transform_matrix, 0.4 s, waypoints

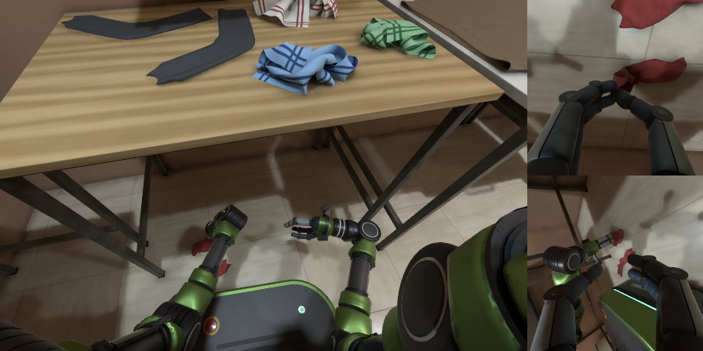R 396 -158 281, 30 76 -57, -21 -53 -82, 34, tips 0 -26 145, 12 25 147, -12 25 147. L 477 113 111, 17 0 -98, -4 100 0, 0, tips 0 6 142, 12 -6 145, -12 -6 144. Base. Head -9 54. Camera 103 -11 1042, 57 -9 -81, -15 -99 0
right matrix: 0.931 -0.209 0.300 0.396 -0.366 -0.533 0.763 -0.158 0.000 -0.820 -0.573 0.281; gripper: 0.034; thumb: 0.000 -0.026 0.145; index: 0.012 0.025 0.147; middle: -0.012 0.025 0.147
left matrix: -0.984 -0.040 0.173 0.477 -0.040 0.999 0.003 0.113 -0.173 -0.004 -0.985 0.111; gripper: 0.000; thumb: 0.000 0.006 0.142; index: 0.012 -0.006 0.145; middle: -0.012 -0.006 0.144
base: 0.000 0.000 0.000
head: -0.152 0.951

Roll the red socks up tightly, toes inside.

left matrix: -0.987 -0.034 0.156 0.477 -0.035 0.999 -0.004 0.074 -0.156 -0.010 -0.988 0.067; thumb: 0.000 -0.002 0.138; index: 0.012 0.001 0.141; middle: -0.012 0.001 0.141
head: -0.152 0.949
